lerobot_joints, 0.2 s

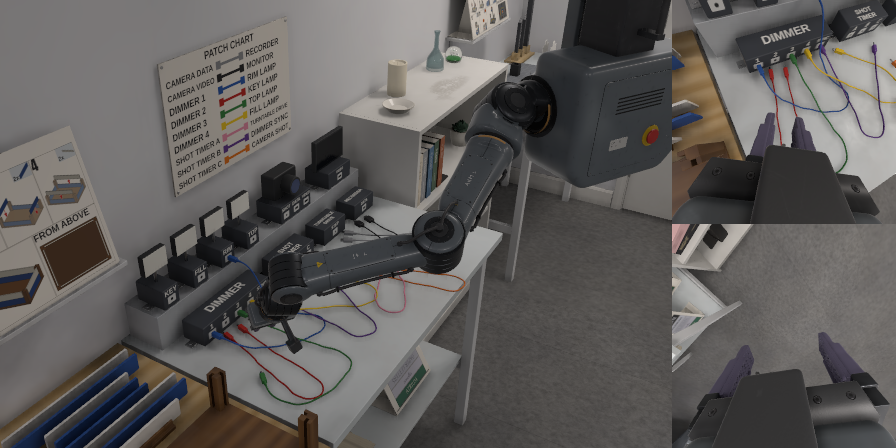R joints 83 69 -102 88 -71 -2 109, 448 -489 176, 0 0 -100, 0 -100 0, 94. L joints -49 45 66 60 -72 11 15, 143 768 153, 64 -4 -76, -6 -100 0, 27. Torso joints 538. Base. Camera -1008 1194 1126, 76 -40 -51, -47 -88 0
{"right_j1.pos": 83.0, "right_j2.pos": 69.2, "right_j3.pos": -102.3, "right_j4.pos": 88.2, "right_j5.pos": -71.0, "right_j6.pos": -1.8, "right_j7.pos": 108.9, "right_grip.pos": 100, "left_j1.pos": -48.8, "left_j2.pos": 45.5, "left_j3.pos": 66.5, "left_j4.pos": 60.4, "left_j5.pos": -72.0, "left_j6.pos": 11.1, "left_j7.pos": 14.8, "left_grip.pos": 29, "t1.pos": 537.6, "forward.pos": 0.0, "left.pos": 0.0, "turn_left.pos": 0.0}

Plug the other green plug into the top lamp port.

{"right_j1.pos": 83.1, "right_j2.pos": 69.2, "right_j3.pos": -102.3, "right_j4.pos": 88.2, "right_j5.pos": -71.2, "right_j6.pos": -1.8, "right_j7.pos": 109.0, "right_grip.pos": 100, "left_j1.pos": -50.9, "left_j2.pos": 54.0, "left_j3.pos": 55.2, "left_j4.pos": 43.0, "left_j5.pos": -70.7, "left_j6.pos": 26.5, "left_j7.pos": 3.5, "left_grip.pos": 29, "t1.pos": 536.9, "forward.pos": 0.1, "left.pos": 0.1, "turn_left.pos": 0.0}
